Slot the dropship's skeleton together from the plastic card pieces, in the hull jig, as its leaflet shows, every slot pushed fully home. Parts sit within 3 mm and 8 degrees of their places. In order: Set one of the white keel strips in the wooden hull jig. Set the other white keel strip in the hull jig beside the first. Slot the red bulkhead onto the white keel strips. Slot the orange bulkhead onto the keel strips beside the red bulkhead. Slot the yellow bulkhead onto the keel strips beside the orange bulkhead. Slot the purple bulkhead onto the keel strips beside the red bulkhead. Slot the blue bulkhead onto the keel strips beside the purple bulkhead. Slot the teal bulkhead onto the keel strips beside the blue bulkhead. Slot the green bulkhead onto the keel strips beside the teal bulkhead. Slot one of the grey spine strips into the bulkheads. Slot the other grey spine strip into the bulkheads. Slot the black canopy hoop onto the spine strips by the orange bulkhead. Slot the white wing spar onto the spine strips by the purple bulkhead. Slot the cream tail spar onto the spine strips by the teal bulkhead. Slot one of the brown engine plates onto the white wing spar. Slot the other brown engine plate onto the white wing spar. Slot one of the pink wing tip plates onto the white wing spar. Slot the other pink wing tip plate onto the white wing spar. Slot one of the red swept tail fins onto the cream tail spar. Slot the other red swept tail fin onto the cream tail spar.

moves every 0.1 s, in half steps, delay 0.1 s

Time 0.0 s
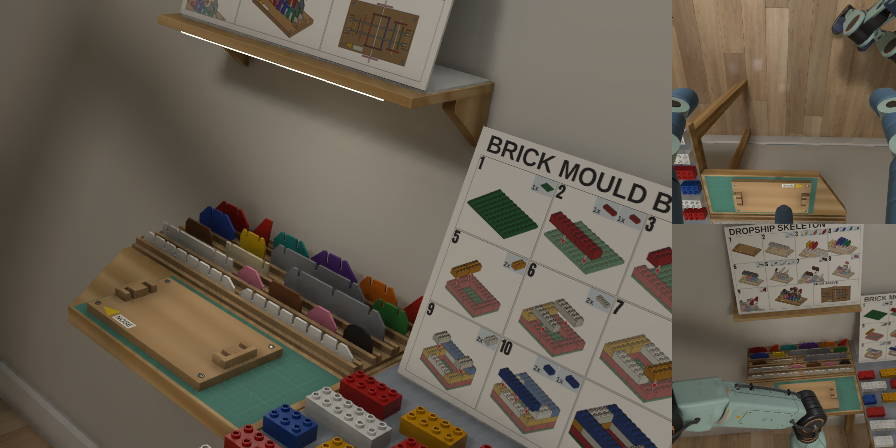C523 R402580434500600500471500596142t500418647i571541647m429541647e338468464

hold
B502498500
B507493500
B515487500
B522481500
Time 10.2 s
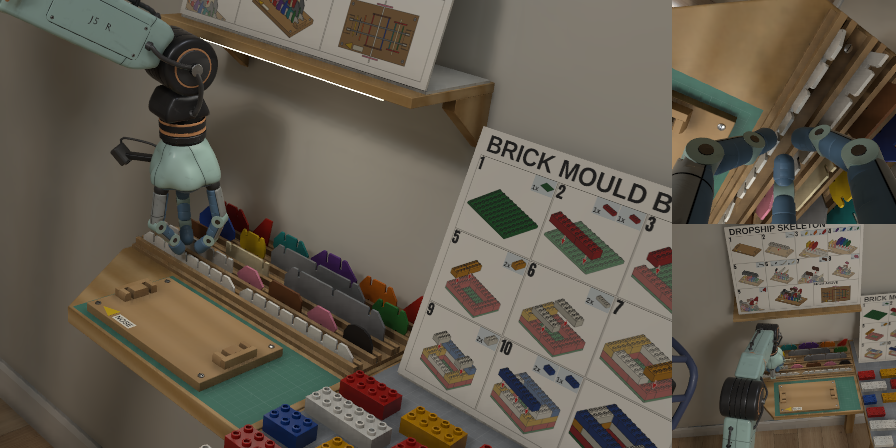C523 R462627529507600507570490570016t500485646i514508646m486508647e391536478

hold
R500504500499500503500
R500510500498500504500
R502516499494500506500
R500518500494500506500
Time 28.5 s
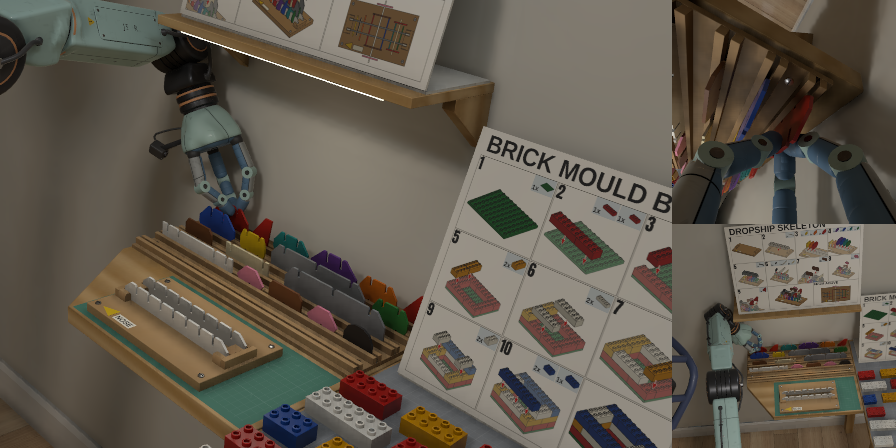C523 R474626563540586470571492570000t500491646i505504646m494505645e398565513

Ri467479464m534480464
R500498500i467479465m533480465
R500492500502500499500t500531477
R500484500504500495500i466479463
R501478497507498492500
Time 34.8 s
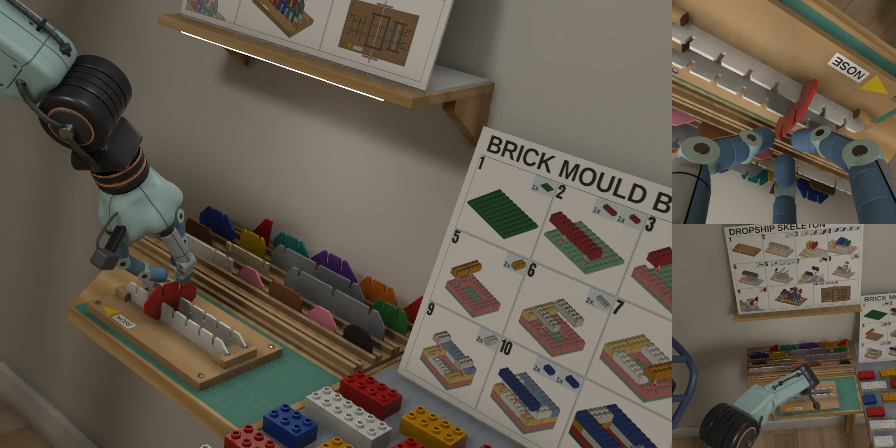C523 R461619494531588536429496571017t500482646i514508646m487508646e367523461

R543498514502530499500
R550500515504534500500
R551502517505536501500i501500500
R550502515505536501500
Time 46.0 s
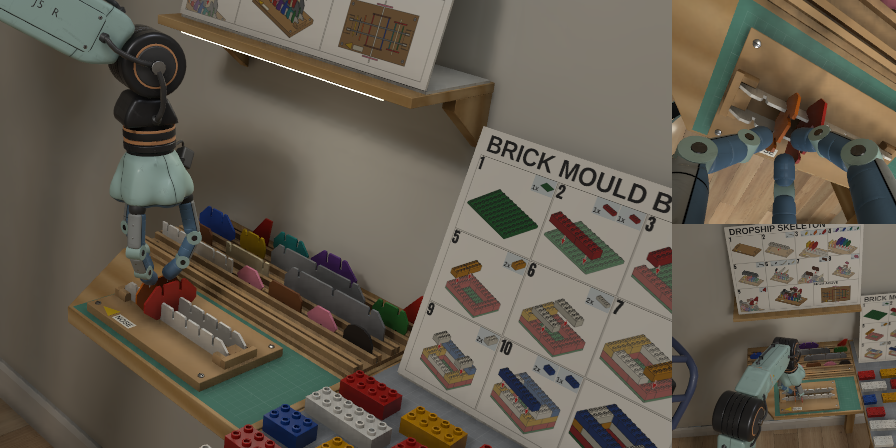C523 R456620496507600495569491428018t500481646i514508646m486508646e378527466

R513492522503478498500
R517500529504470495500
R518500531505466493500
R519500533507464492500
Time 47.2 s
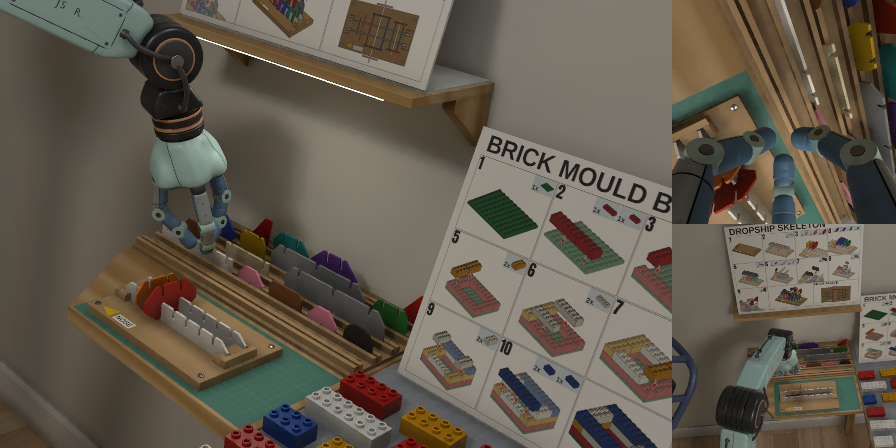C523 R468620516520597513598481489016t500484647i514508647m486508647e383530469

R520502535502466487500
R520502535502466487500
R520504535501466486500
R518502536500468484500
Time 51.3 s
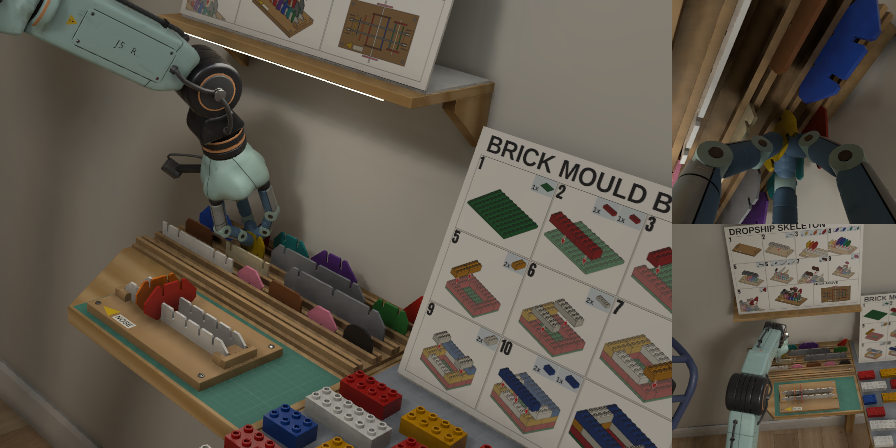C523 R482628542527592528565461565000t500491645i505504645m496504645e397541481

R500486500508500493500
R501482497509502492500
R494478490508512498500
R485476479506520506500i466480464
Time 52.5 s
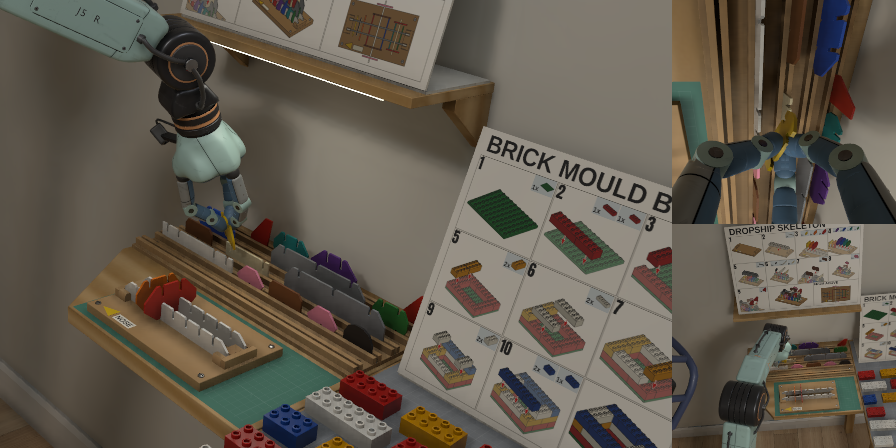C523 R473619529525594522592470524000t500491645i505504645m496504645e386532473

R478498471499532514500
R478498471498534513500
R479498468495534512500
R477498469495534512500
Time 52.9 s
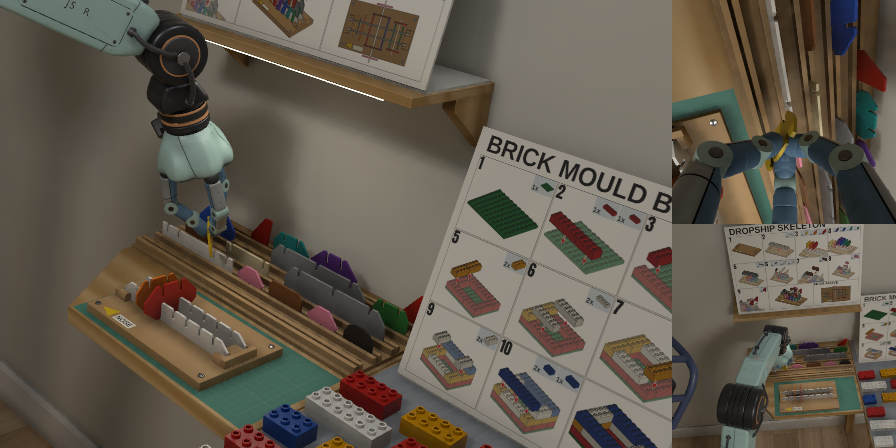C523 R468618522521597515598479501000t500491645i505504645m496504645e384531471

R478498471497534511500
R477498469497534511500
R477498469496534509500
R477498469496534509500
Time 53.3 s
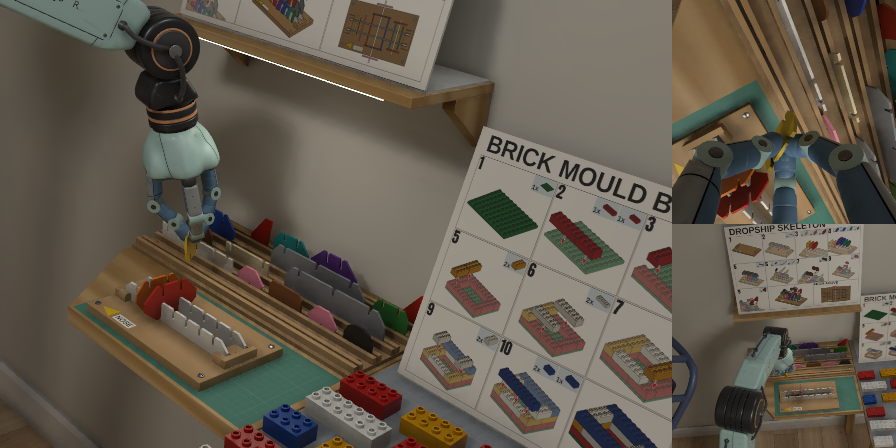C523 R464618516517598509597485479000t500491645i505504645m496504645e382530470

R478498471496534509500
R478498471493534508500
R478500471493534508500
R479502473494534506500
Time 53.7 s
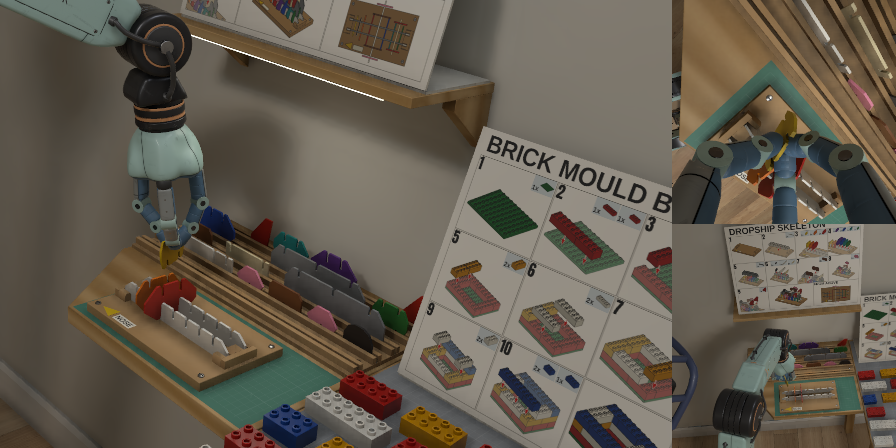C523 R458618508511599501587491452000t500491645i505504645m496504645e379528468

R482502473494530506500
R481500476496526505500
R486500480495522503500
R489500485495518503500
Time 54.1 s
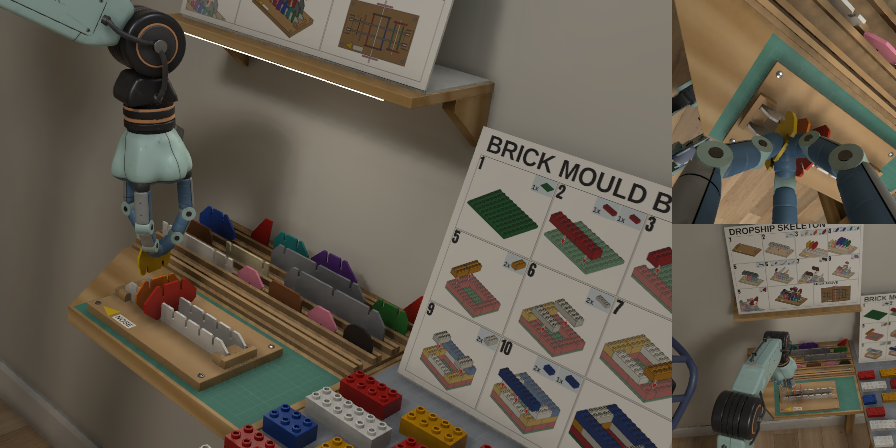C523 R454618503507600495575492435000t500491645i505504645m496504645e378527467

R494508494
R498514497
R499510498500500500500
R500504500
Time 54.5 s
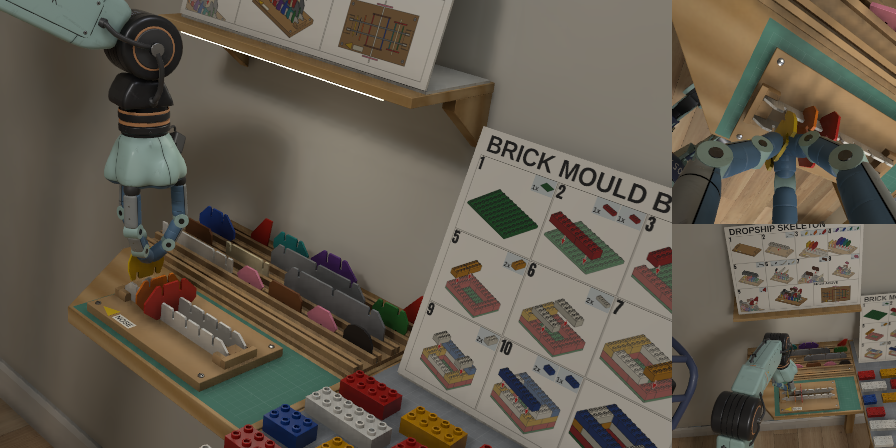C523 R453620501506600493571491430000t500491645i505504645m496504645e378528467

hold
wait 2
R501504502502502499500
R503508501502504496500
R502510499
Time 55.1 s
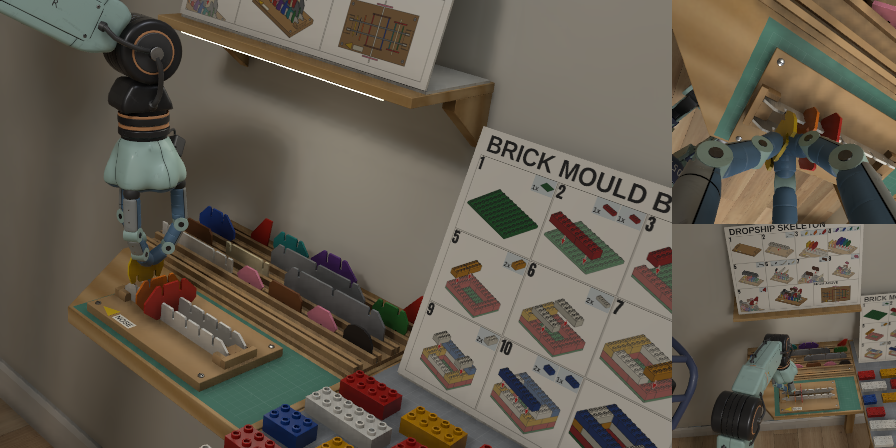C523 R453620501506600494571491430000t500491645i505504645m496504645e378528467

R499510498
R500512500
R500512500
R500512500
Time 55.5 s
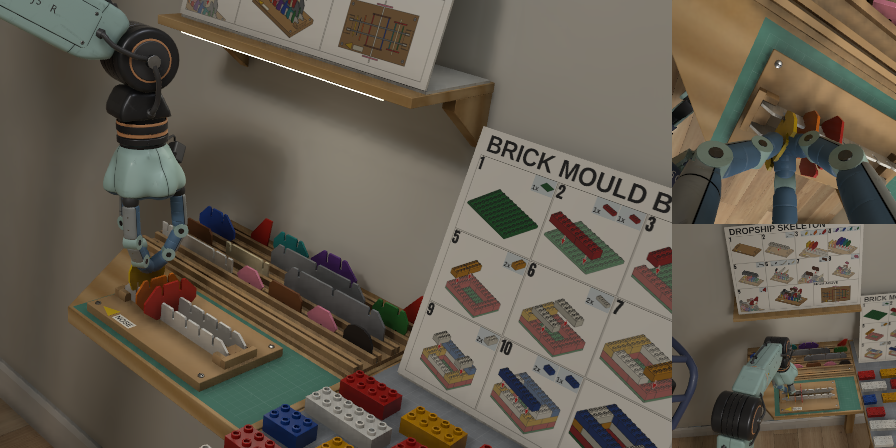C523 R453623501507600494570491429000t500491645i505504645m496504645e378528467

R500512500
R500512500
R500510500
R500510500
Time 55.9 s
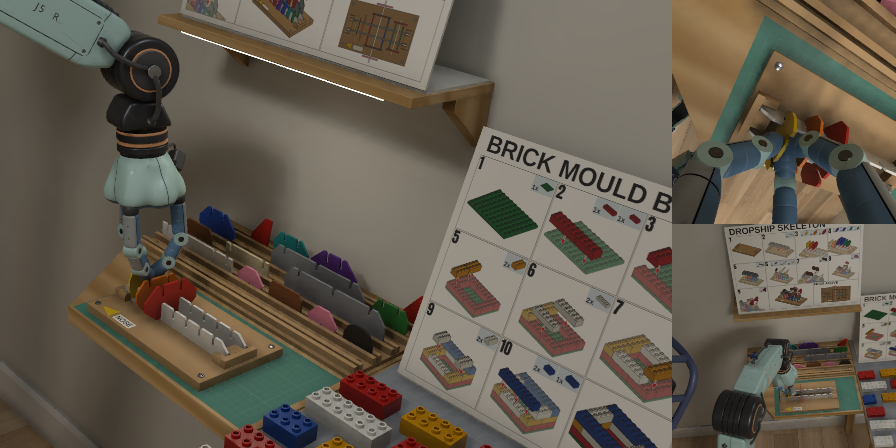C523 R453625501507600494570491429000t500491645i505504645m496504645e379528467

R500510500
R500508500
hold
hold
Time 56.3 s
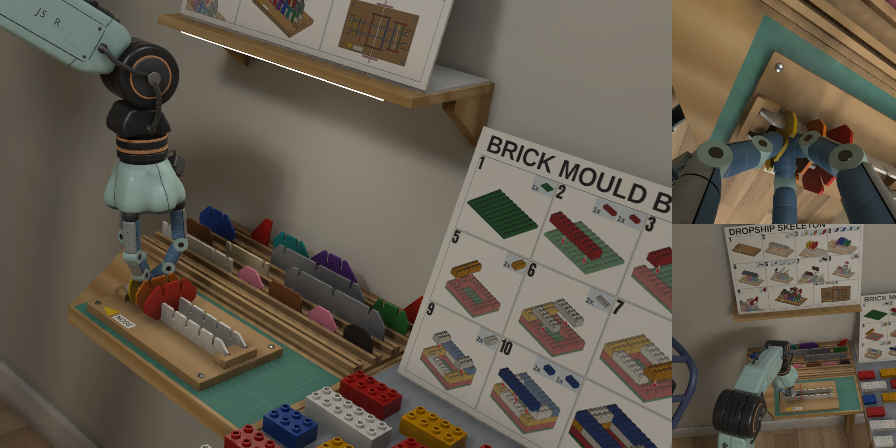C523 R453627501508600494570491429000t500491645i505504645m496504645e380528468

R500502500t500517490i480488485m520488484
R500500500t500501500i499500500m501500500
Rt500498500i502501500m498501500
R498498501t500496500i503502500m497502500
R500492500t500493500i506503500m493503500
R500482500t500492499i506503500m493503500
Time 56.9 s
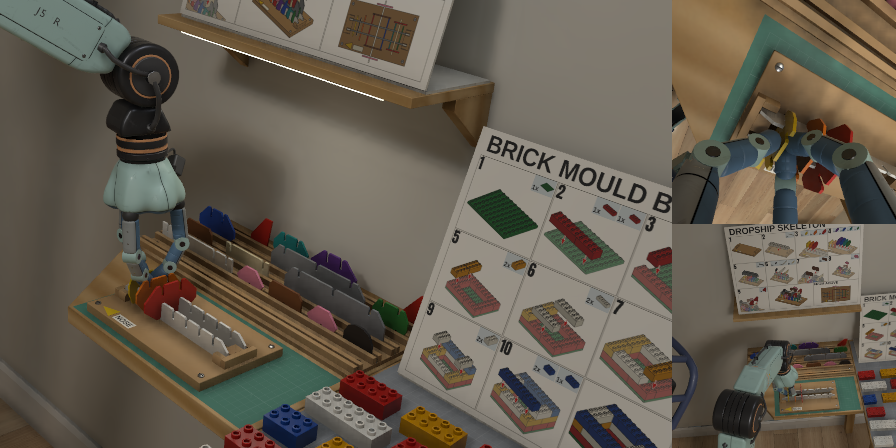C523 R453627501507600494570491429005t500487646i508506646m493506646e379528468

R501468502500502500500t500496500i506503501m493503501
R504462502502504499500t500501500i502501501m497501501
R517472506505512497500i501500501
R528490509509520495500
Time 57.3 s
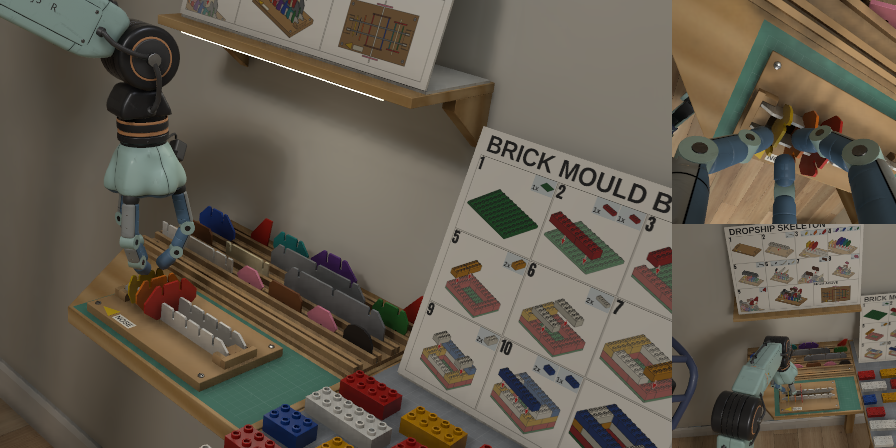C523 R454620501508600495568491427017t500483646i514509646m486508647e378528467

R538498513512528493500
R541498515516532491500
R544498516516534491500
R544500516517534493500
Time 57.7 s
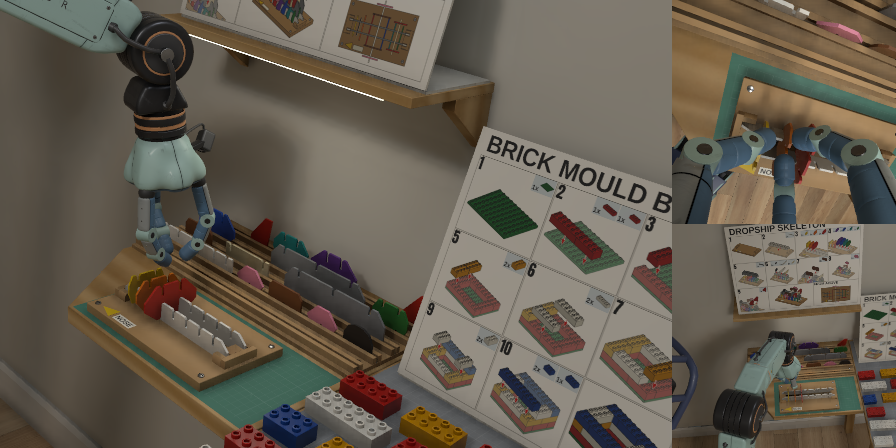C523 R461619504512599501553495416016t500484646i514508647m486508647e380529467

R545500518518532492500
R542500517518532492500
R542502517518534494500
R541502515519532496500
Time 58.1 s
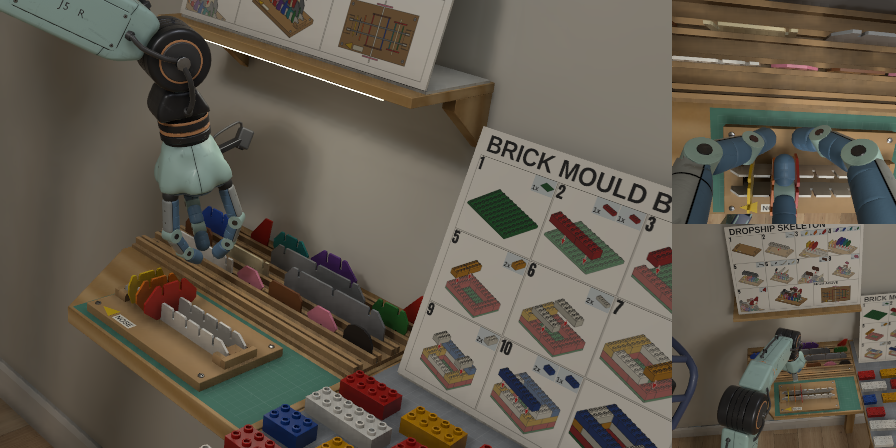C523 R472619509520597511528505404016t500484646i514508647m486508647e385531469

R544502516519532496500
R544502516520532495500
R542502517520530495500
R541502515521532497500
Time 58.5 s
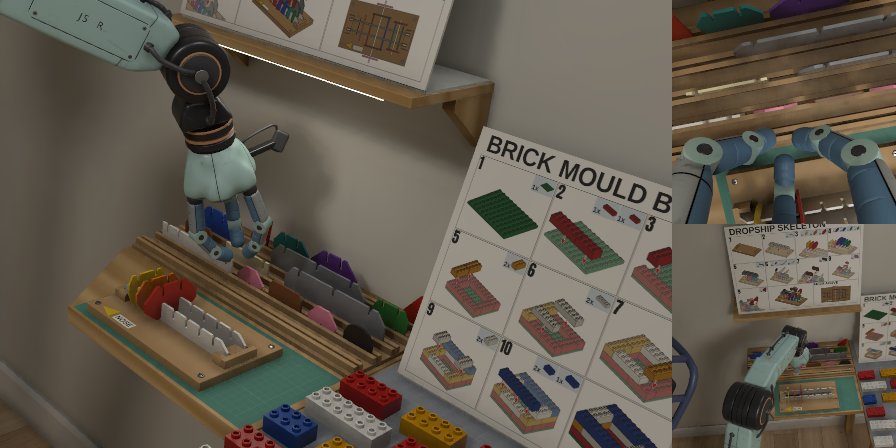C523 R480619512525595518507517402016t500484646i514508647m486508647e389533470

R542500517521532500500
R542502517521530500500
R541502515522530499500
R541502515523530500500
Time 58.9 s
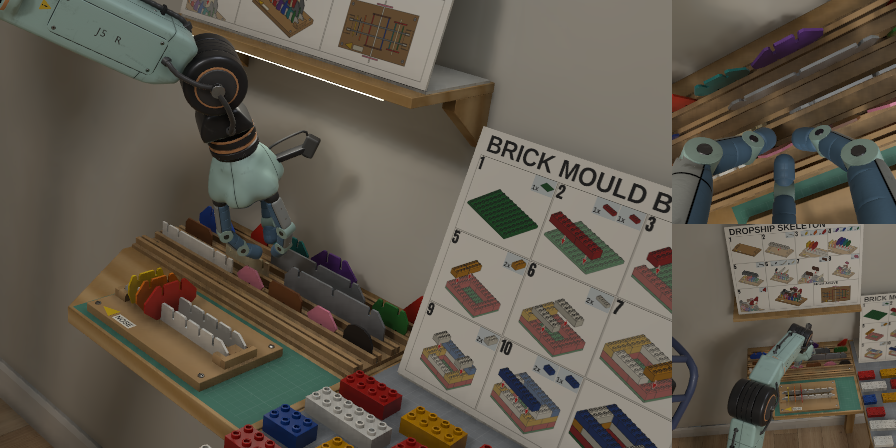C523 R489620516531592526484532406016t500484646i514508647m486508647e393536471

R544502516524530502500
R542504517524528502500
R542502517524528502500
R541502515523528503500
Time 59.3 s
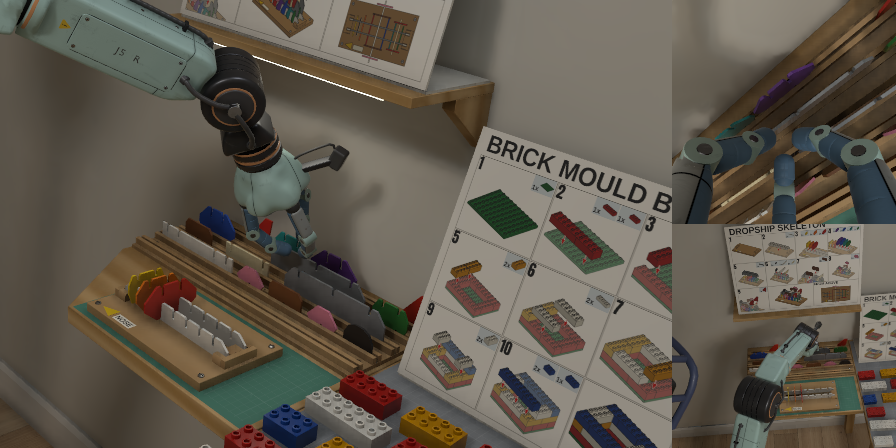C523 R499620520536587535464547419016t500484646i514508647m486508647e399540472

R539502515523526503500
R533500513520522502500
R526502513517518502500
R519500510513514502500
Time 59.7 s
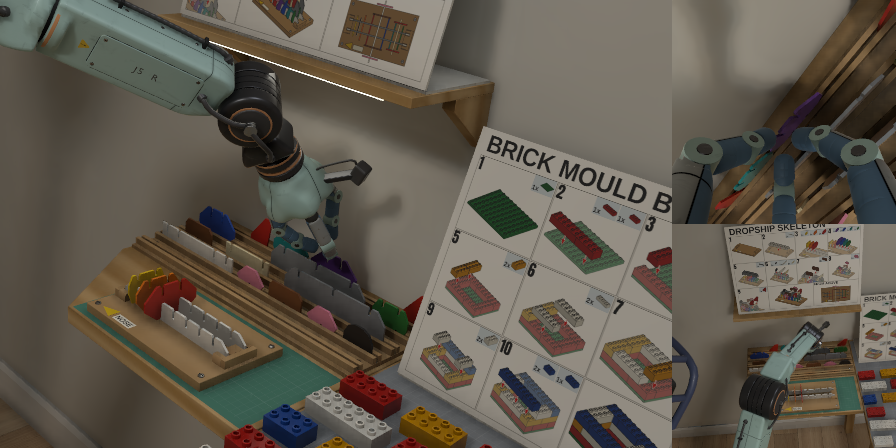C523 R507620523541582541449558436016t500484646i514508647m486508647e403544472

R512502505
R505504501499502503500
hold
hold
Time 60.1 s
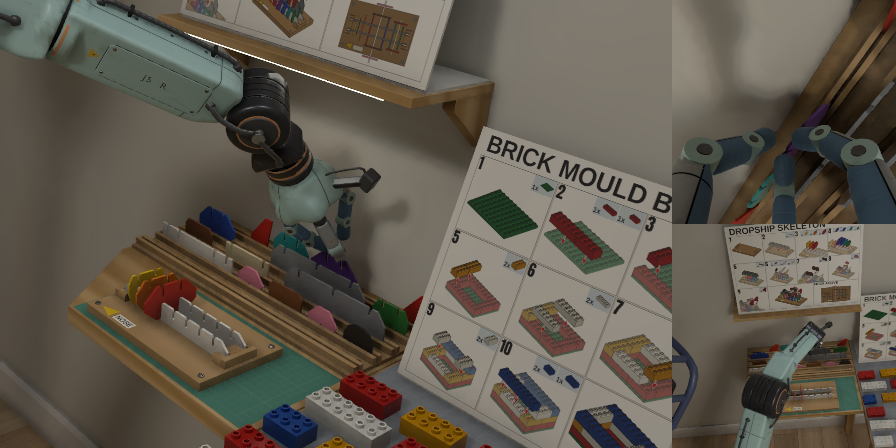C523 R510621525542580542444560443016t500484646i514508647m486508647e405546473

hold
hold
R500504500499500503500
R501508502498500504500
R501514502494500506500
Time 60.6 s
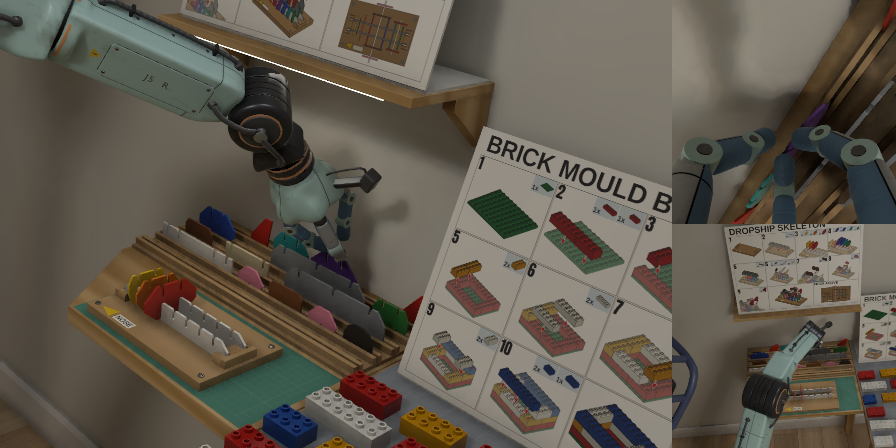C523 R510621525541581542443559443016t500484646i514508647m486508647e406546473

R499518503492500507500
R501520502492500507500
R501518502492500507500
R500514500494500506500
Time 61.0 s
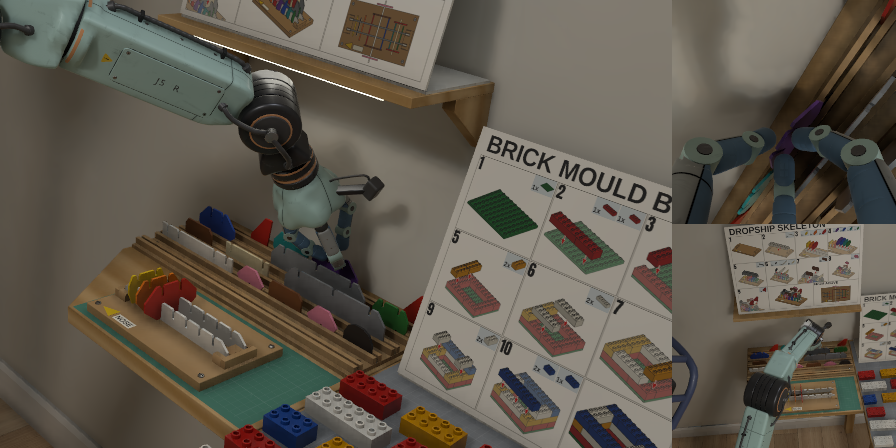C523 R510625525538585538440553440016t500484646i514508647m486508647e408549475

R500510500496500505500
hold
hold
hold
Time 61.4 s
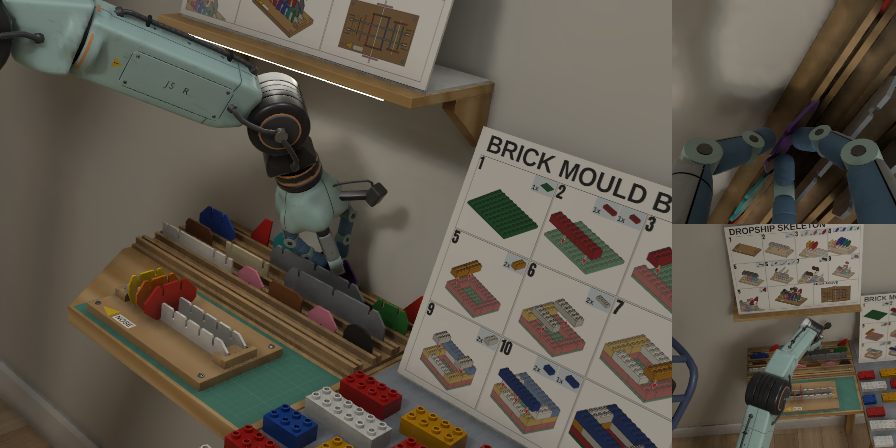C523 R510627525535587535439549438016t500484646i514508647m486508647e410551476

Rt500504501i496497500m504497500
hold
Rt500505500i495497500m505497500
Rt500499499i495497499m500500499
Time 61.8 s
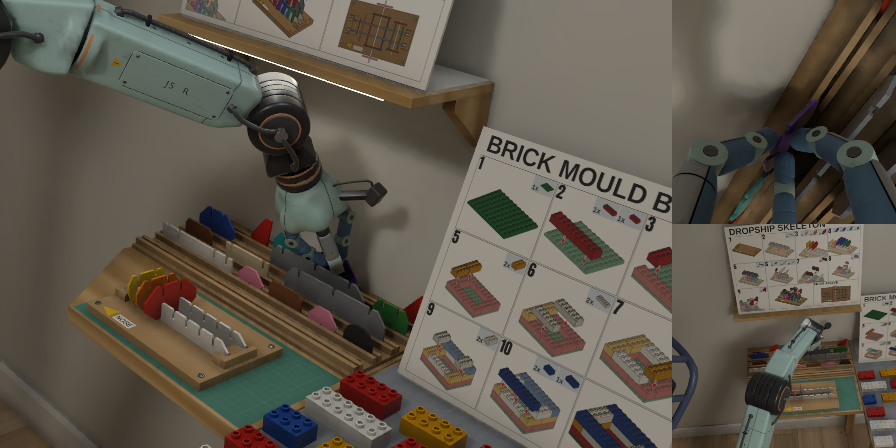C523 R510627525535587535439549438012t500485648i512507647m488507647e410551476

Rt500499499i494496499
Rt500502499i498498499m501498499
Rt500516493i484490489m517490490
Rt500528484i471482474m531482476
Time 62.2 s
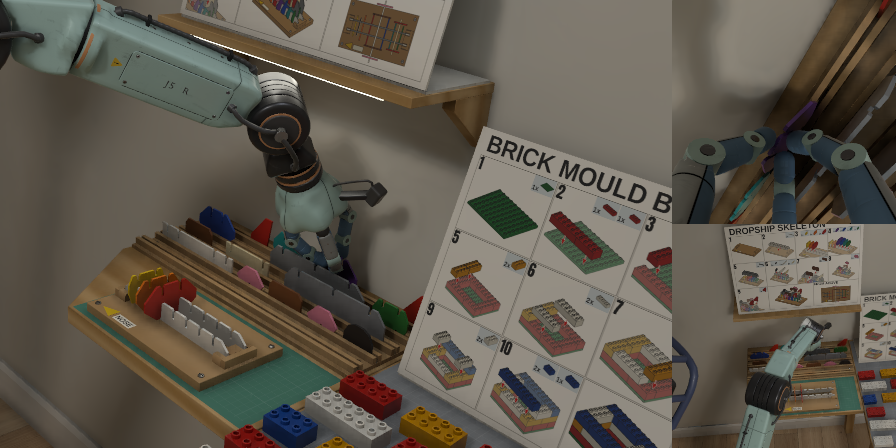C523 R510627525535587535439549438009t500485647i508507647m490506646e410551476

Rt500534475i465477461m536478463
Rt500532476i467477464m534478465
hold
Rm532478467
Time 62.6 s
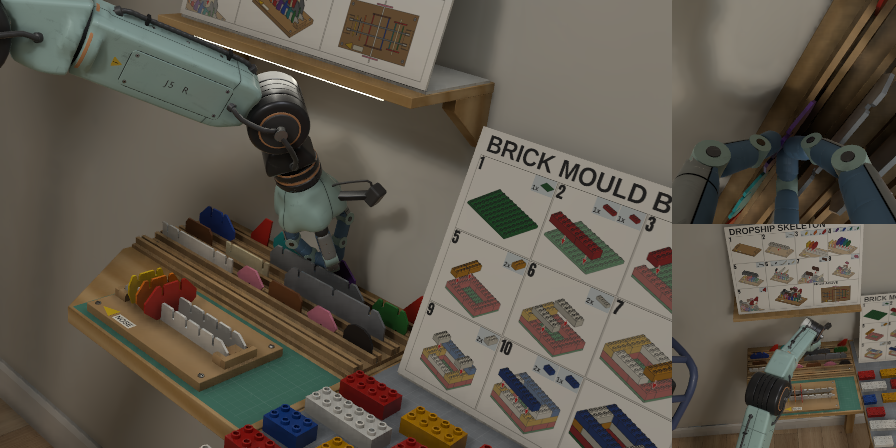C523 R510627524534588534438548438001t500489646i504506645m495506644e410551476

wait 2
R505498504502500496500
R505494504506500494500
R502488503508498491500
R501480502509498488500
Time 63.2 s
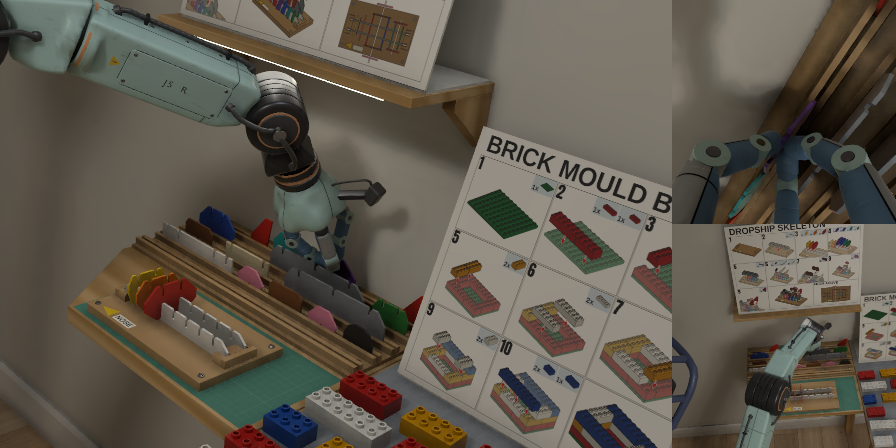C523 R510626524535587535439550438001t500489646i504506645m495506644e409550475

R495472496506494487500
R486470487497484488500t500528479
R474466478488476491500
R470462476483474494500
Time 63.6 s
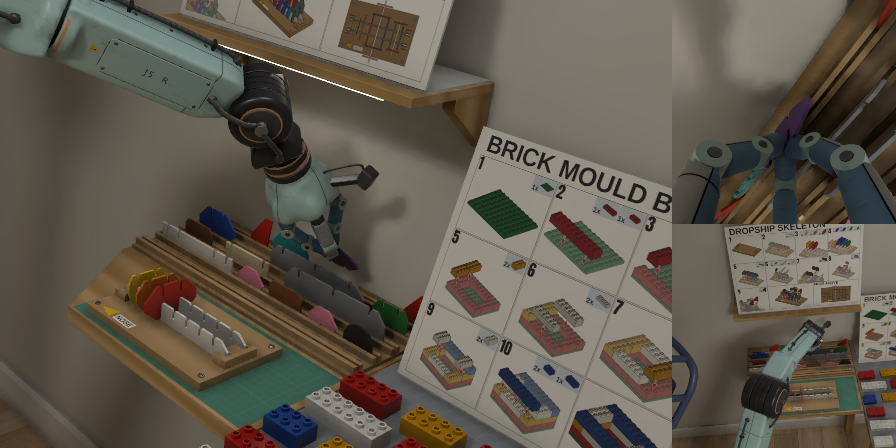C523 R507620523539584539449555434000t500492644i504505644m495504644e405545473

R469468474479472496500
R468480472478470499500
R468490472478470499500
R468496472478470499500
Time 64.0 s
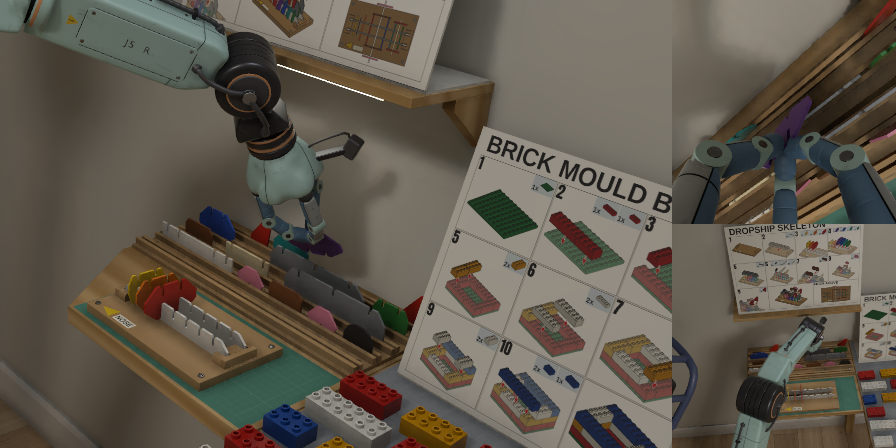C523 R500615517534588534467545417000t500492644i504505644m495504644e400540471

R468498472479468500500
R468500472479468500500
R468502472480468502500
R466502473480470502500
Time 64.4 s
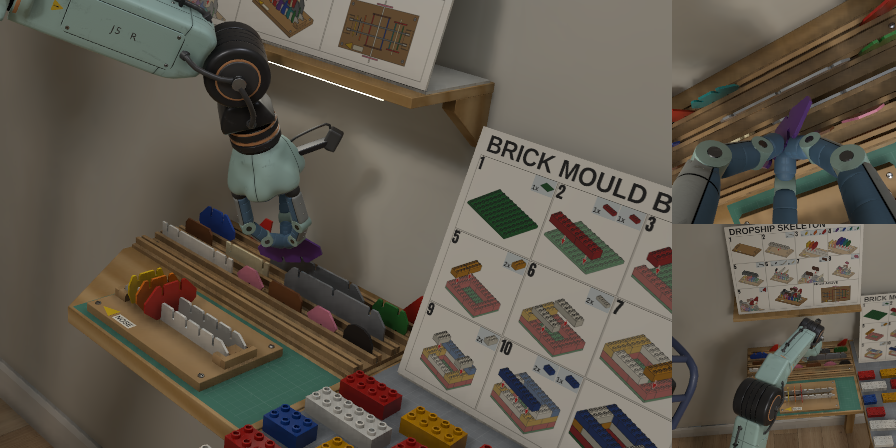C523 R493614510527592527488531406000t500492644i504505644m495504644e396537469

R468502472480468502500
R467500475483468503500
R469502474484468505500
R468502472482466506500
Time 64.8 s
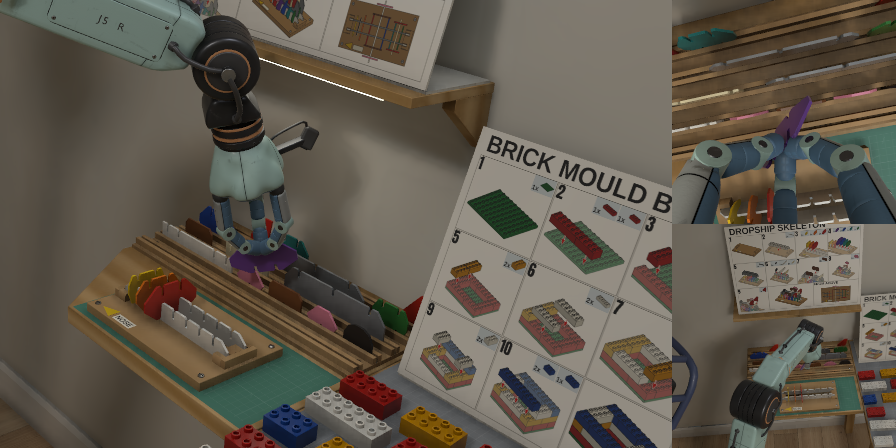C523 R485615504519596519514517402000t500492644i504505644m495504644e392535468

R468502472484466505500
R466502473484466505500
R467502475485466506500
R469502474485466506500
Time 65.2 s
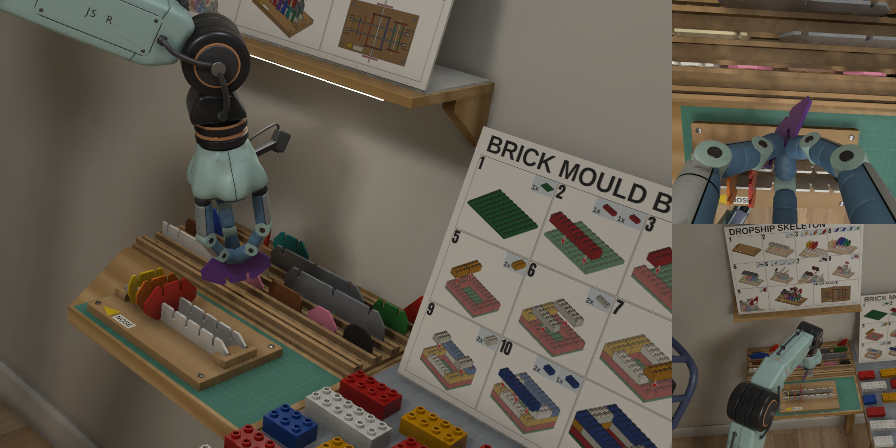C523 R478616498512598513535507407000t500492644i504505644m495504644e390534467

R469500474486468508500
R468502472486468508500
R470504476488470507500
R474502478491472508500
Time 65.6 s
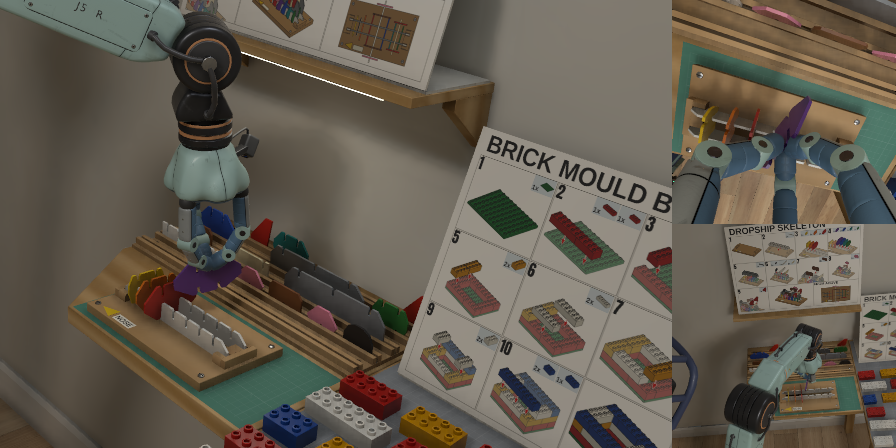C523 R471616492505600505557501418000t500492644i504505644m495504644e388532467

R477500481492476507500
R482500485494480506500
R488504491496486505500
R495512496
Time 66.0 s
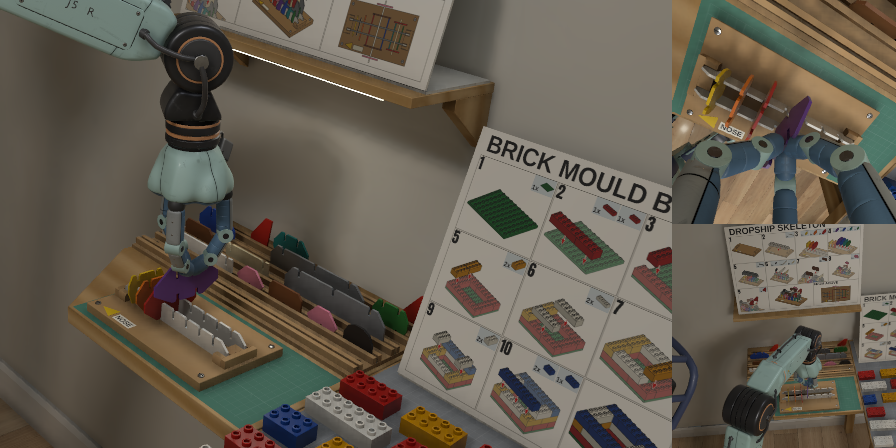C523 R466616488500600500570500429000t500492644i504505644m495504644e386531466

R499514498
R499508498498500501500
hold
R501500502500500500500
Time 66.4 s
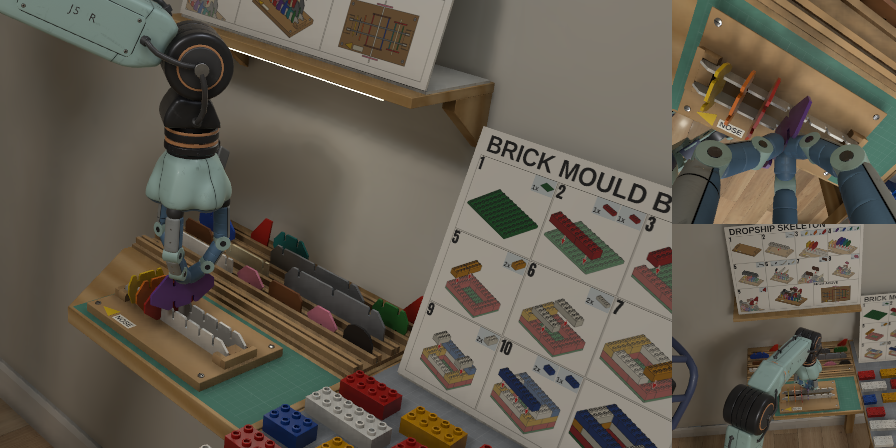C523 R466618488499600499571500430000t500492644i504505644m495504644e387531466

hold
hold
R500500500500498500500
R501502502497492502500
R502504503493484504500
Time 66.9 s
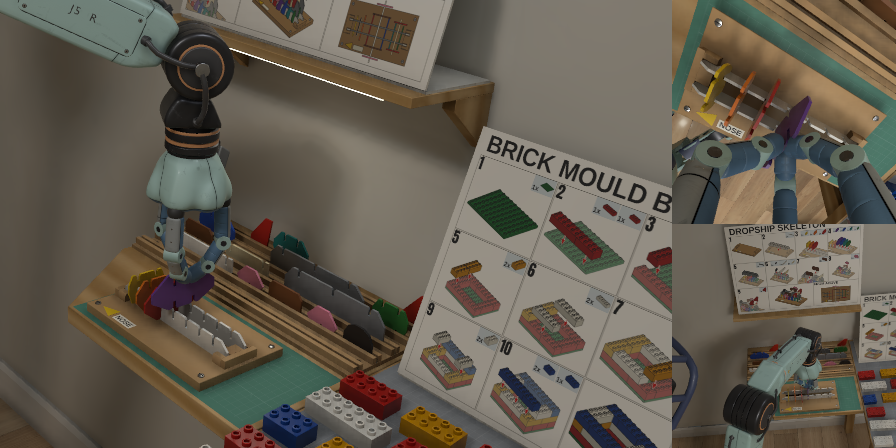C523 R466618488499600499572500431000t500492644i504505644m495504644e387532466

R502506503
R501510502
R500512500
R500512500
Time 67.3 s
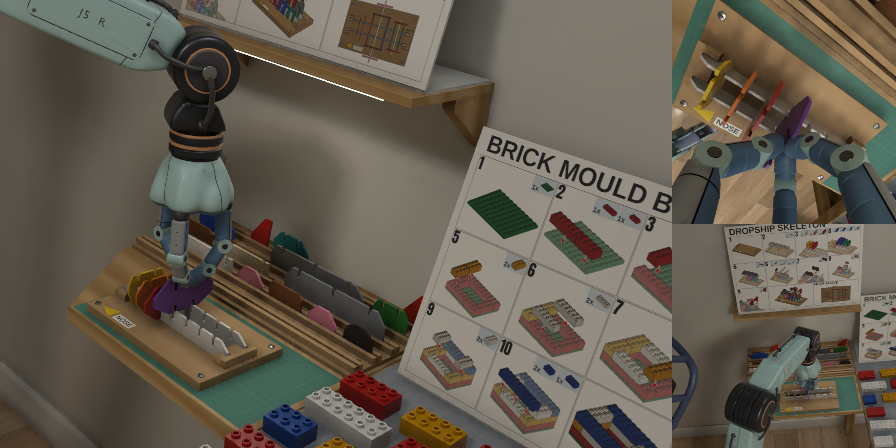C523 R466620488498600496576499435000t500492644i504505644m495504644e389533467

R500512500
R500512500
R500510500
R500510500
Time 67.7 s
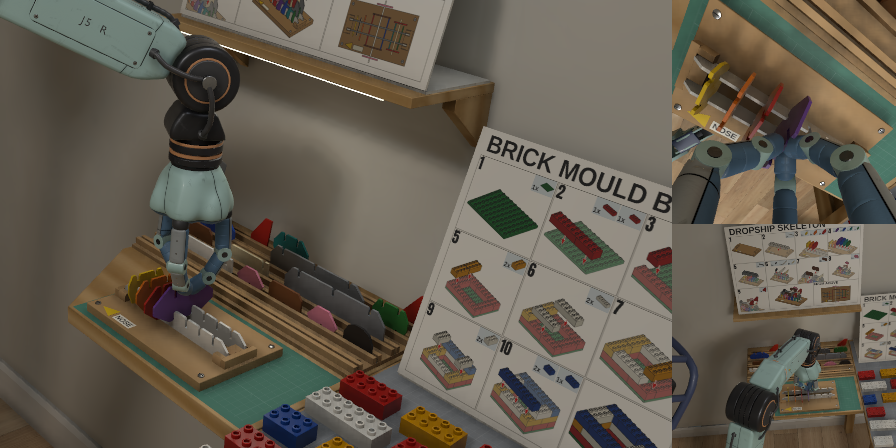C523 R466623488498600496576499435000t500492644i504505644m495504644e389533467

R500510500
R500510500
R500508500
hold
